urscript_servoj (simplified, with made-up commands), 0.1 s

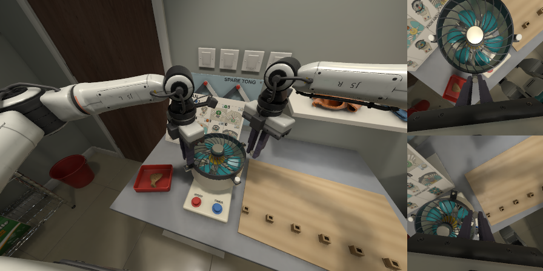R joints 106 24 -104 88 -74 84 -73, 489 -99 224, -1 0 -100, -72 -69 1, 17. L joints 89 34 -83 105 -89 97 -153, 431 120 211, 0 0 -100, -71 -71 0, 17. Torso joints 390. Base. Head 10 42. Camera 152 15 585, 73 13 -67, 18 -98 0
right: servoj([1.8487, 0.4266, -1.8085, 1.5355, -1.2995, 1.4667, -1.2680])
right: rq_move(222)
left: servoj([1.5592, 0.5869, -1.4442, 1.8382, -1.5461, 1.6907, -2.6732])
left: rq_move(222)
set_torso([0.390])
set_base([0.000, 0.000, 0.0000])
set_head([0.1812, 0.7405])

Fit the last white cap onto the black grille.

right: servoj([1.8060, 0.3142, -1.8075, 1.2836, -1.3116, 1.4831, -1.3394])
right: rq_move(255)
left: servoj([1.5607, 0.5877, -1.4448, 1.8424, -1.5491, 1.6908, -2.6706])
left: rq_move(255)
set_base([0.000, 0.000, -0.0003])
set_head([0.1832, 0.7392])
